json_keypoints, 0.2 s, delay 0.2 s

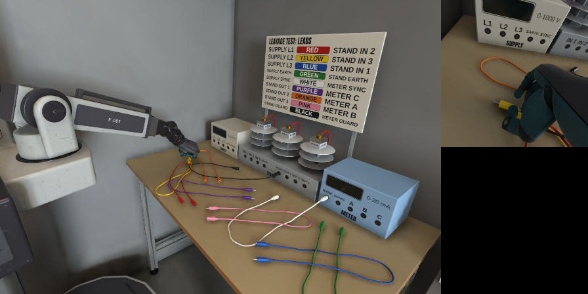R 647 89 26, 16 35 -92, 83 -56 -7, 3, tips 17 32 104, 18 63 105, 6 36 87, -9 32 78, -18 32 70. Base. Camera -107 -806 557, 69 62 -38, 67 -74 1
{"arm": {"points": [627.6, 46.7, 136.2, 637.7, 95.1, 26.3, 656.5, 82.4, 24.8], "thumb": [17.3, 32.1, 103.6], "index": [18.3, 63.3, 105.2], "middle": [6.4, 36.3, 87.0], "ring": [-8.7, 31.5, 78.4], "little": [-18.1, 32.2, 70.3]}, "base": [0.0, 0.0, 0.000]}

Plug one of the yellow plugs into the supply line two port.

{"arm": {"points": [631.9, 52.9, 104.3, 640.0, 101.5, -5.7, 659.3, 89.7, -7.2], "index": [18.3, 63.2, 105.2], "middle": [6.4, 36.4, 87.0], "ring": [-8.4, 31.4, 77.8], "little": [-18.3, 31.9, 70.8]}, "base": [-0.1, 0.3, 0.000]}
